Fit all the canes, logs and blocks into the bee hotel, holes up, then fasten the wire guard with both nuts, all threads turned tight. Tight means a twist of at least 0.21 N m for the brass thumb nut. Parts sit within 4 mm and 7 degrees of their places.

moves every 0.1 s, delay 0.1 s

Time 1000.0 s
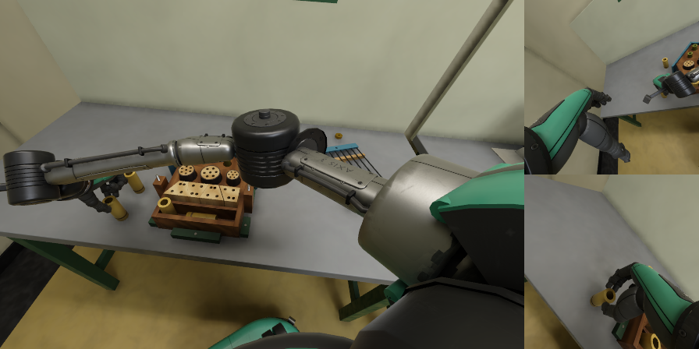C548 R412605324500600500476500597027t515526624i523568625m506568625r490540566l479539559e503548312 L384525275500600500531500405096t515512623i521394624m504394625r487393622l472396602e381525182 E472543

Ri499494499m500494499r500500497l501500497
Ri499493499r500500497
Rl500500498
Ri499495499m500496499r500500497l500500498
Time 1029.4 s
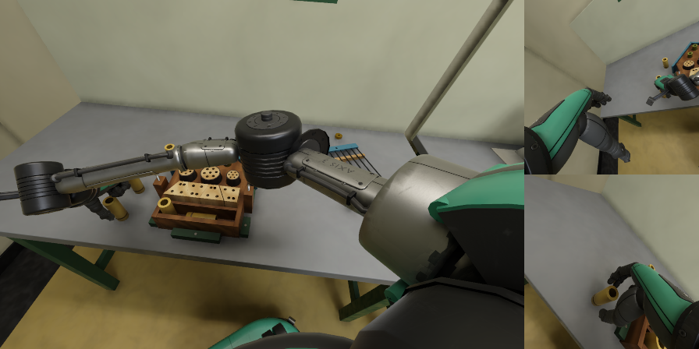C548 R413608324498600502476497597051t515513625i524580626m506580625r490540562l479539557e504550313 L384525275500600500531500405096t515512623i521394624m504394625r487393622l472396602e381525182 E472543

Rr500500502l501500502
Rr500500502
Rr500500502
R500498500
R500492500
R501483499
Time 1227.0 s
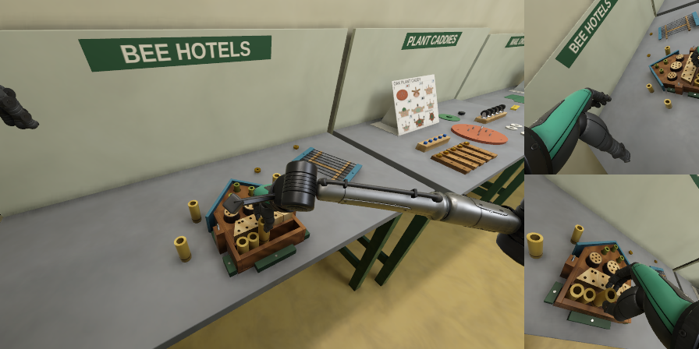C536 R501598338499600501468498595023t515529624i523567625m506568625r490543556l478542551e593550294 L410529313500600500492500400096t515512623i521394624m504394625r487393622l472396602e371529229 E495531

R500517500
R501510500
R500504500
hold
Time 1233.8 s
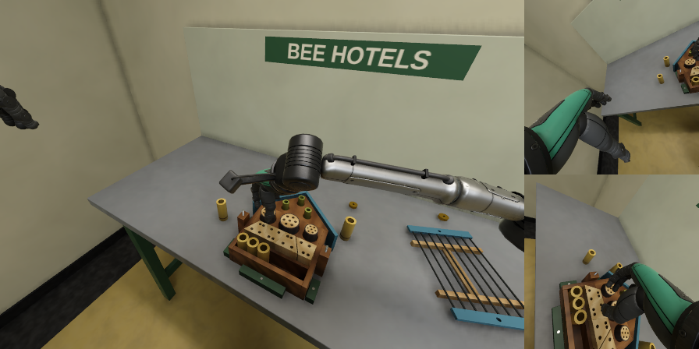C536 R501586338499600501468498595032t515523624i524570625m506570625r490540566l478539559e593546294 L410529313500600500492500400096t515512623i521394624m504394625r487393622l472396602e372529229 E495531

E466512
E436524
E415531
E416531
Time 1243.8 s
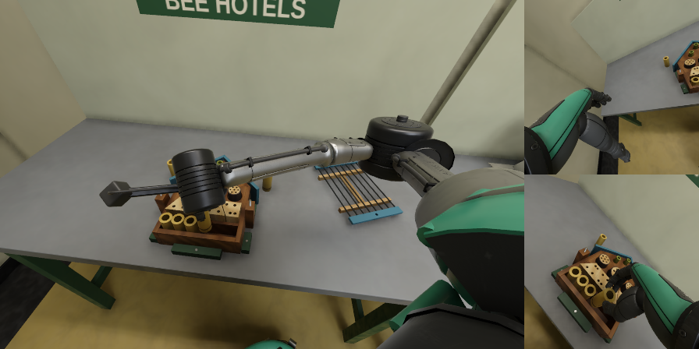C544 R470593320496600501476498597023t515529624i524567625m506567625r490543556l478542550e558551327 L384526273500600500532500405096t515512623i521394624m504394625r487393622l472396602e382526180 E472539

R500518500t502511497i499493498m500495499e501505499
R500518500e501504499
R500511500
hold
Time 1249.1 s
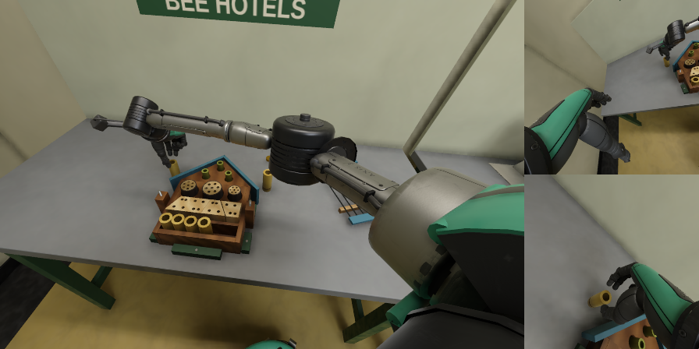C544 R434603375500600500493500600038t515521624i524574625m506575625r490540566l479539559e516548321 L384526273500600500532500405096t515512623i521394624m504394625r487393622l472396602e382526180 E472539

R500510500t500502500i500496500m500496500r500500499l500499500
Rt500504500i500498500m500498500
Rt500499501m500499501r500500501l500500501
Rt500501500i500499500m500499500
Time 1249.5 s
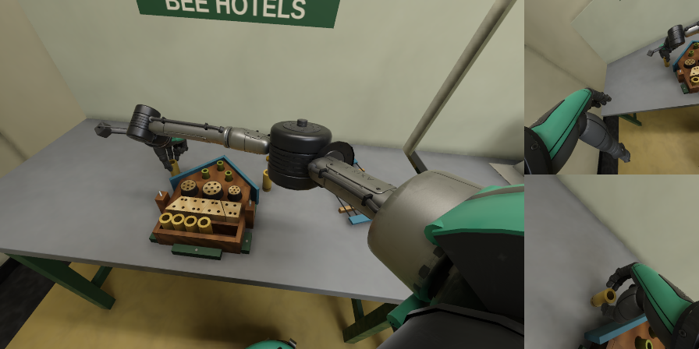C544 R434607375500600500493500600032t515525624i524571625m506571625r490540566l479539559e516550320 L384526273500600500532500405096t515512623i521394624m504394625r487393622l472396602e382526180 E472539

Rt500506499i500496500m500496499r500500498l500501498
Rt500504500m500495500r500501500l501500500
Ri500496500r500500501
Rt500501500i499500500m500499500r500500501
Rt501508498i499498500m500498499r500500498l500500498
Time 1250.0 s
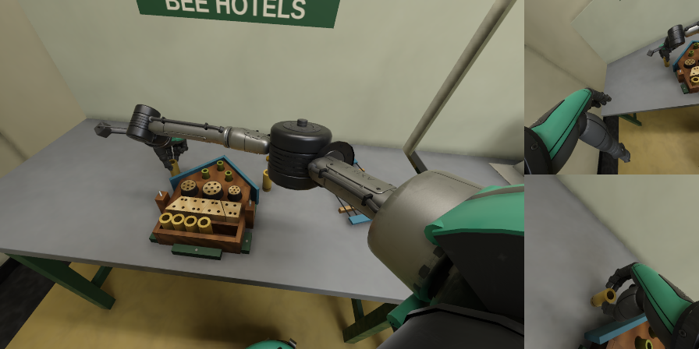C544 R434607375500600500493500600026t515527625i524568625m506568626r490540566l479539559e516550320 L384526273500600500532500405096t515512623i521394624m504394625r487393622l472396602e382526180 E472539

Rt501513496i499496499m500496498r500500497
Ri500495499r500500497l501500497
Rt500513497i500492498m500493498r500500497l501500497
Rt500512497m500492497r500500497
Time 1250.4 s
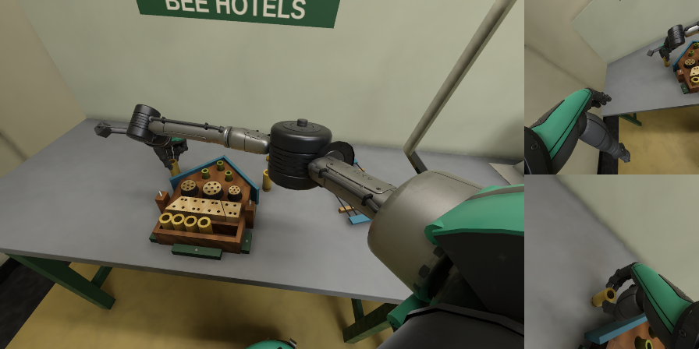C544 R434607375500600500493500600023t516530624i523568625m506568625r490540564l479539557e516550320 L384526273500600500532500405096t515512623i521394624m504394625r487393622l472396602e382526180 E472539

Rr500500497l500500498
Rm499493498r500500497l500500498
hold
Rt501511497i499494499m500494498r500501497l500501498
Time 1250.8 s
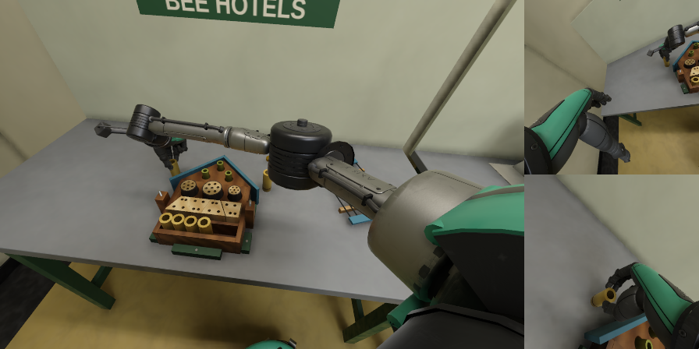C544 R434607375500600500493500600023t515529624i524567625m506568625r491540560l479539554e516550320 L384526273500600500532500405096t515512623i521394624m504394625r487393622l472396602e382526180 E472539

Ri499495499l500501498
Rt501510497m500495498
R500497500t501509498r499501499l500501499
R500491500
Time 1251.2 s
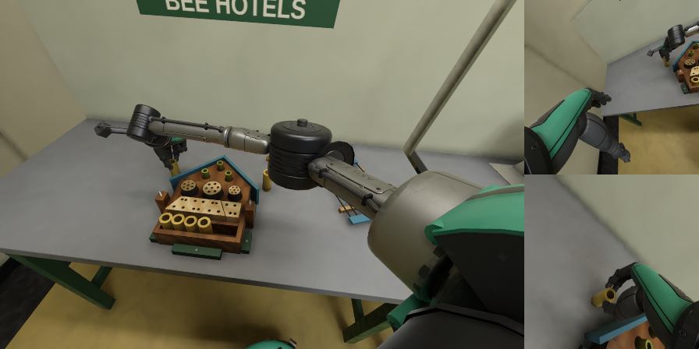C544 R434607375500600500493500600023t515529624i524567625m506567625r491541557l479540552e516550320 L384526273500600500532500405096t515512623i521394624m504394625r487393622l472396602e382526180 E472539

R500479500m500496499r499501499l500501499
R501465500r500501499
R501452498e505478507
R503442496t501509498i499496499r500502499e505473508
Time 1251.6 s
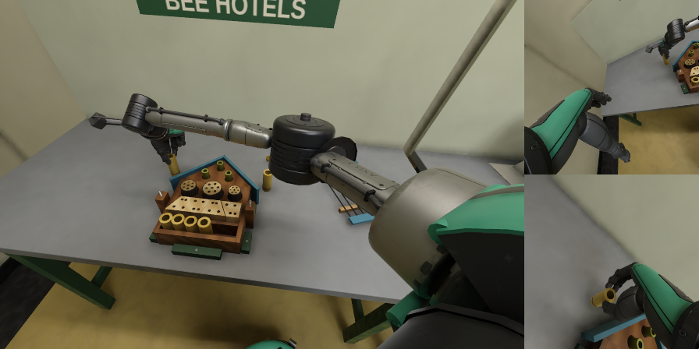C544 R434599375500600500493500600023t515529624i524567625m506567625r490542556l478541551e517547321 L384526273500600500532500405096t515512623i521394624m504394625r487393622l472396602e382526180 E472539

R511447486499501500500t501507498e515478510
R524461471499503500500r500501500e530489513
R535479458500504499500t501508498e540500513
R540491452500504499500e541505511
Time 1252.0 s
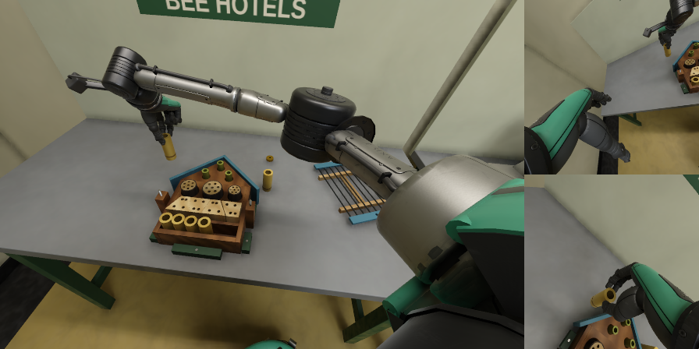C544 R438579369499600500495500600023t516529624i524567625m506567625r490543556l478542551e524539325 L384526273500600500532500405096t515512623i521394624m504394625r487393622l472396602e382526180 E472539

R541498450499505499500t501510498i499495499e538505508
R541501449499505499500
R540500449499505499500m500495498e530499503
R540500449499505500500t500509498e530484503
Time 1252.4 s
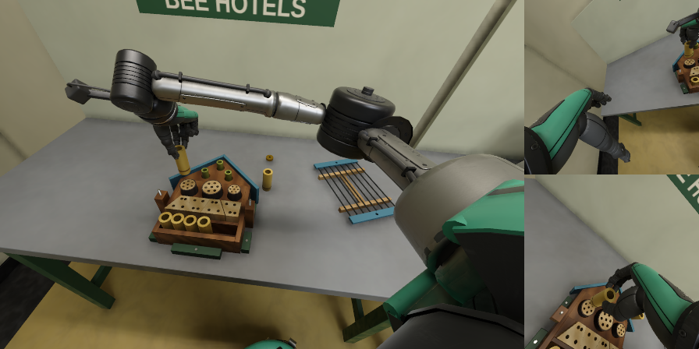C544 R454576349499600501501499600023t516529624i524567625m506567625r490543556l478542551e539541329 L384526273500600500532500405096t515512623i521394624m504394625r487393622l472396602e382526180 E472539

R540501450499505500500e526472502
R540505451499505499500t500508498i499496499m500497499e522470501
R534509458t500507498e518474500
R527514467498503499500e512479499
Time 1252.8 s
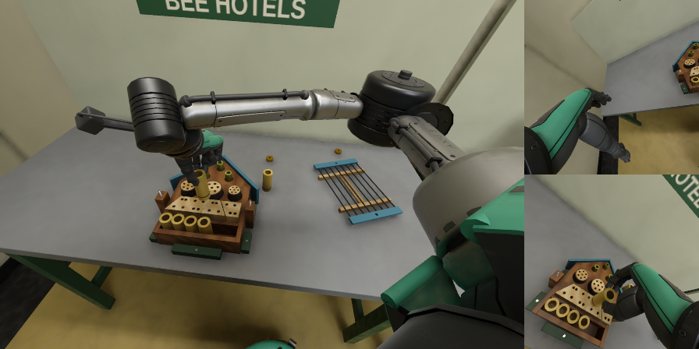C544 R470577330499600502508498600023t515529624i523567625m506567625r490543556l478542551e550532330 L384526273500600500532500405096t515512623i521394624m504394625r487393622l472396602e382526180 E472539

R517516479e504484498
R508513489t500508498i500496499e501489499
R503509496t501509498m500496499e498494499
R501505498i500495499e498493499
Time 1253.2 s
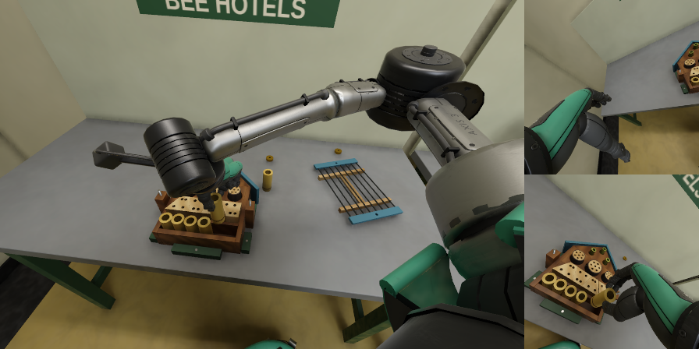C544 R479582320499600500510500599024t515529624i523567625m506567625r490543556l478542551e554526329 L384526273500600500532500405096t515512623i521394624m504394625r487393622l472396602e382526180 E472539

R501503499e499493499
Re499496499
Ri499496499
R500500500
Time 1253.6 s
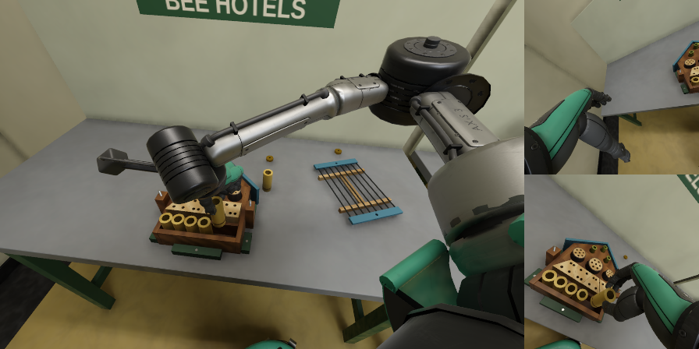C544 R479584319500600500510500599023t515529624i524567625m506567625r490543556l478542551e553523329 L384526273500600500532500405096t515512623i521394624m504394625r487393622l472396602e382526180 E472539

Rt500508498
hold
hold
R500502500501500500500
R500504500502500501500
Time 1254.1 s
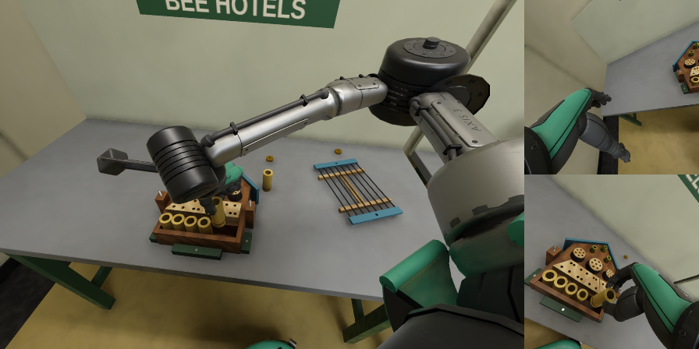C544 R479584320500600500510500599023t515529624i524567625m506567625r490543556l478542551e553524329 L384526273500600500532500405096t515512623i521394624m504394625r487393622l472396602e382526180 E472539

R500508500
R500511500
R498513500
R496511500
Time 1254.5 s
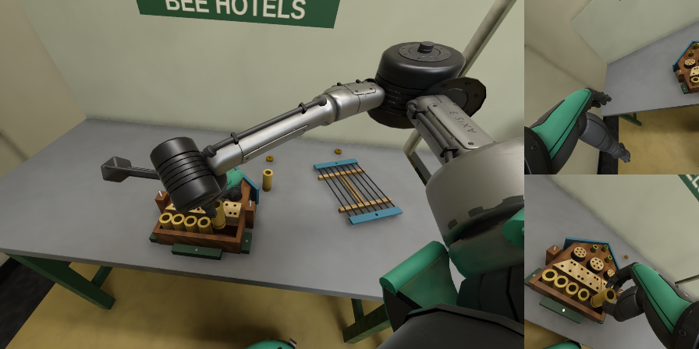C544 R479587320499600502510499599023t515529624i524567625m506567625r490543556l478542551e553525329 L384526273500600500532500405096t515512623i521394624m504394625r487393622l472396602e382526180 E472539

R497507500
R498504501
hold
R500501500
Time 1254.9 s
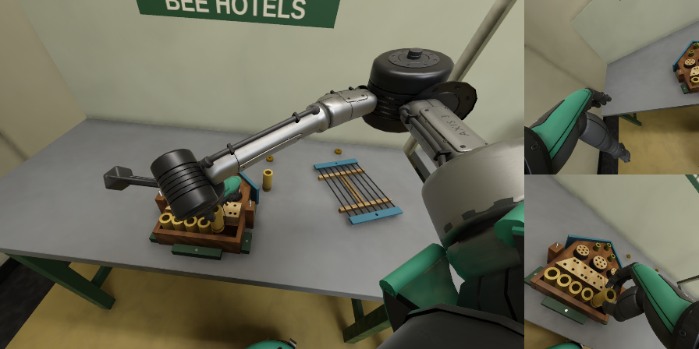C544 R478591320499600502510499599023t515529624i524567625m506567625r490543556l478542551e551527330 L384526273500600500532500405096t515512623i521394624m504394625r487393622l472396602e382526180 E472539

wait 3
R500500500
R499502500
R499505500
R500508499
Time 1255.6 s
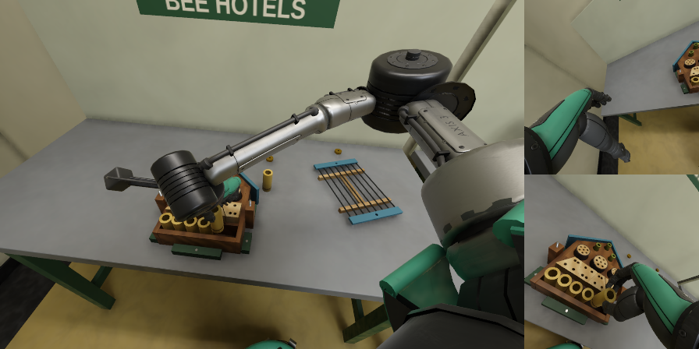C544 R477591320499600502510499599023t515529624i524567625m506567625r490543556l478542551e551527330 L384526273500600500532500405096t515512623i521394624m504394625r487393622l472396602e382526180 E472539

R501513499
R500517500
R500519500
R500517500
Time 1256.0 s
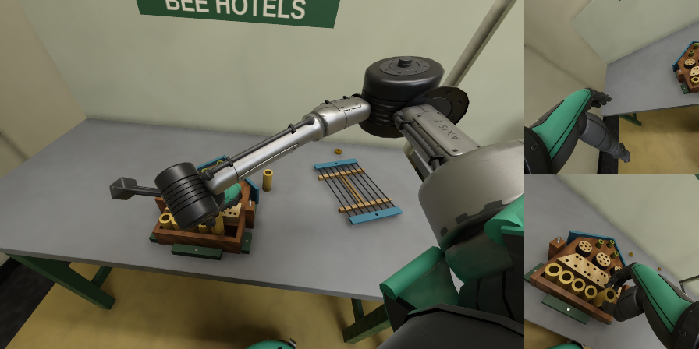C544 R477596320499600502510499599023t515529624i524567625m506567625r490543556l478542551e550530330 L384526273500600500532500405096t515512623i521394624m504394625r487393622l472396602e382526180 E472539

R500511500t502508499
hold
hold
Rt500507498m500497499
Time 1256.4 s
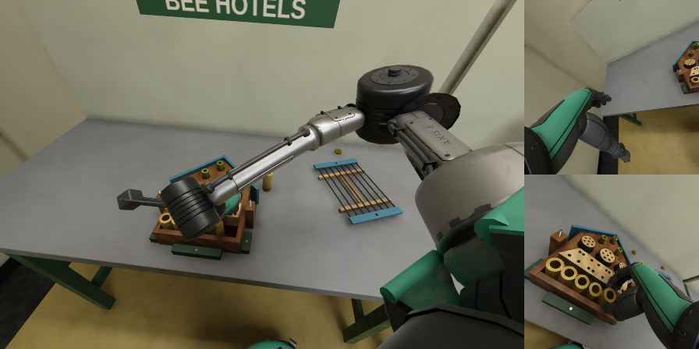C544 R477601320499600501510499599023t516529625i524567625m506567625r490543556l478542551e550533330 L384526273500600500532500405096t515512623i521394624m504394625r487393622l472396602e382526180 E472539

Rt500505498i499497499m500498499r500499501l500500501
Rt500503498i499498499m500499499r500499502l500499502
Rt500502500i500499500m500499500
Rt500501500r500501500l501500500
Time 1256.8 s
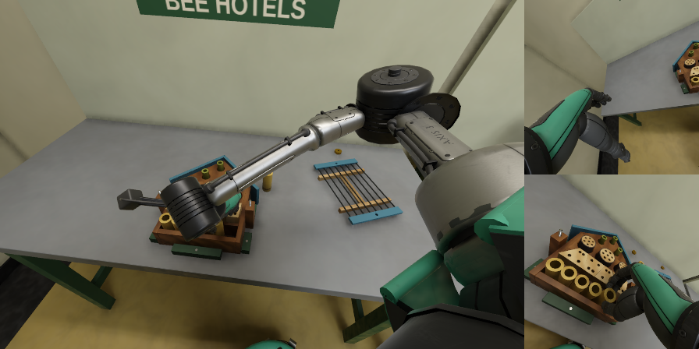C544 R477601320499600501510499599024t516528624i523567625m506567625r490542557l478541552e550533330 L384526273500600500532500405096t515512623i521394624m504394625r487393622l472396602e382526180 E472539

Rt500500501i501500500m500500501r500501498l500501499
Rt500499500i500501500m500501500
Rt500499500i500502500m500502500l500500499
Rt500498500i500503500m500503500
